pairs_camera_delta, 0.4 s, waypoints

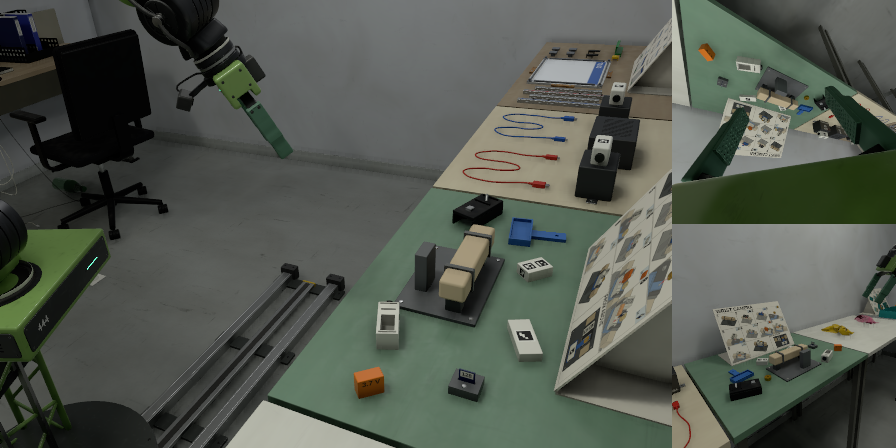R -98 -135 928, 51 72 48, -30 -37 88, 104. Base. Camera 648, -6 -87 -49

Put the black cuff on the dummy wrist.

position x=+68 y=-25 z=+38 rotation rx=-15.1 ry=-27.7 rz=-12.9 grip=-26 | base forward=+0 left=+0 turn_left=+0.0
